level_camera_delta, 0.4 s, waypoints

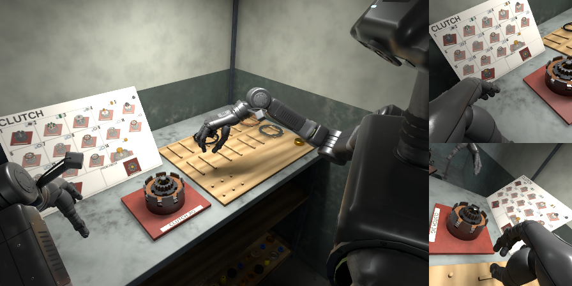R -7 471 732, -28 95 -15, -94 -31 -15, 19, tips 15 30 124, 24 64 125, 7 64 125, -10 40 66, -21 39 60. L -289 448 423, 29 94 17, 52 0 -86, 96, tips 15 12 123, 21 -106 124, 4 -106 125, -13 -107 122, -28 -104 102. Base. Camera 1349, 1 52 85, 100 -2 0

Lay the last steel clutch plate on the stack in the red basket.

R586518584495553488501t500499500i500500500m500501500r500500500l500500500 L500500500 B500500500
